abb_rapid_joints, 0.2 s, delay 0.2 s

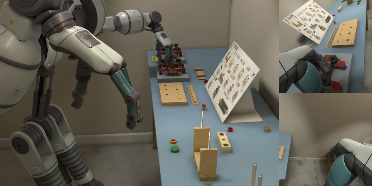R joints 32 69 34 117 69 -112 24, 470 -601 1352, 1 1 -100, 96 -26 1, 119, tips 21 -14 152, 30 130 154, 6 130 155. L joints -29 58 55 62 103 -82 -85, 220 919 892, -3 -1 -100, -87 50 2, 41, tips 21 -27 153, 34 -89 154, 9 -88 154. Torso joints 531. Base. Camera 742 -1220 1696, -28 86 -42, 96 29 -3
T_ROB_R: MoveAbsJ [32.1,69.5,34.2,116.6,68.8,-112.2,24.2], vmax, fine, tool0;
T_ROB_R: g_MoveTo 119.0;
T_ROB_R: Set_thumb [21.3,-13.6,151.9];
T_ROB_R: Set_index [29.9,129.6,153.6];
T_ROB_R: Set_middle [5.8,130.3,154.5];
T_ROB_L: MoveAbsJ [-29.1,58.0,55.4,62.4,103.2,-82.1,-84.9], vmax, fine, tool0;
T_ROB_L: g_MoveTo 41.2;
T_ROB_L: Set_thumb [21.3,-27.0,152.9];
T_ROB_L: Set_index [33.5,-88.7,154.2];
T_ROB_L: Set_middle [9.3,-88.5,153.9];
Set_torso [531.4];
Set_base [0.0,0.0,0.0];

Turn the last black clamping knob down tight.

T_ROB_R: MoveAbsJ [32.1,69.6,33.8,116.6,68.8,-112.0,24.4], vmax, fine, tool0;
T_ROB_R: Set_thumb [21.2,-13.5,151.9];
T_ROB_R: Set_index [30.0,129.5,153.6];
T_ROB_R: Set_middle [5.7,130.2,154.5];
T_ROB_L: MoveAbsJ [-34.6,49.9,60.8,76.6,93.1,-63.6,-51.8], vmax, fine, tool0;
T_ROB_L: Set_thumb [21.1,-27.1,152.9];
T_ROB_L: Set_index [33.5,-88.1,154.2];
